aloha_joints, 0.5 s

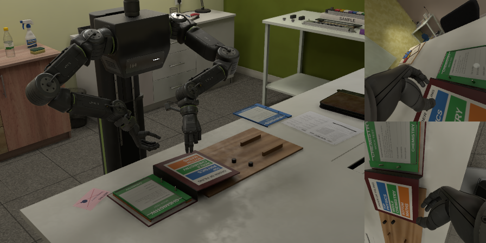R joints 60 67 -117 136 -5 -39 -122, 347 -126 109, 62 76 -19, -4 -21 -98, 22, tips 12 22 105, 18 56 105, 3 56 105, -11 57 102, -23 58 92. L joints 71 10 -94 89 36 -56 59, 523 -117 147, 7 -5 -100, -82 56 -9, 34, tips 12 -16 104, 20 -63 106, 5 -63 105, -8 -34 56, -18 -33 50. Torso joints 753. Base. Camera 1669 -1080 920, -71 58 -41, 64 76 -3
[1.241, 0.183, -1.637, 1.554, 0.626, -0.979, 1.034, 0.43, 0.012, -0.016, 0.104, 0.020, -0.063, 0.106, 0.005, -0.063, 0.105, -0.008, -0.034, 0.056, -0.018, -0.033, 0.050, 1.046, 1.170, -2.047, 2.380, -0.089, -0.672, -2.124, 0.27, 0.012, 0.022, 0.105, 0.018, 0.056, 0.105, 0.003, 0.056, 0.105, -0.011, 0.057, 0.102, -0.023, 0.058, 0.092, 0.753, 0.000, 0.000, 0.000]

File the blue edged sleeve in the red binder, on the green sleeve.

[1.241, 0.183, -1.637, 1.554, 0.626, -0.979, 1.034, 0.43, 0.012, -0.016, 0.104, 0.020, -0.063, 0.106, 0.005, -0.063, 0.105, -0.009, -0.034, 0.056, -0.018, -0.033, 0.051, 0.727, 0.755, -1.856, 2.353, -0.305, -1.202, -1.786, 0.27, 0.012, 0.022, 0.105, 0.018, 0.056, 0.105, 0.003, 0.056, 0.105, -0.011, 0.057, 0.102, -0.023, 0.058, 0.092, 0.753, 0.000, 0.000, 0.000]
